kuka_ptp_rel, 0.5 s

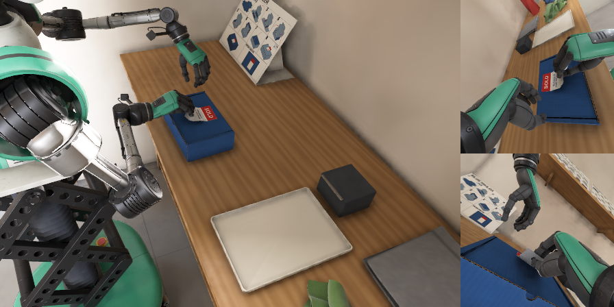R joints 32 13 -80 97 -58 -85 90, 468 55 870, 76 -8 -64, 64 -7 77, 0, tips 15 43 123, 20 52 125, 4 51 126, -12 43 119, -27 49 110. L joints 54 43 -48 89 83 -70 -40, 531 146 910, 1 1 -100, -33 95 0, 30, tips 15 -24 125, 21 -69 126, 4 -69 125, -13 -70 122, -28 -72 109. Torso joints 279. Base. Camera 54 -791 1573, 42 59 -69, 84 -54 5

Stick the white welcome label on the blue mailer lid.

R: PTP_REL {A1 0.10, A2 0.44, A3 -0.02, A4 0.25, A5 0.13, A6 0.61, A7 0.08}
R: SET_thumb({thumb_x -1.0, thumb_y -1.3, thumb_z 0.2})
R: SET_index({index_x 0.7, index_y -1.1, index_z -0.6})
L: PTP_REL {A1 4.36, A2 -15.01, A3 -5.45, A4 -11.39, A5 -2.61, A6 -1.85, A7 -10.05}
L: GRIP(30.4)
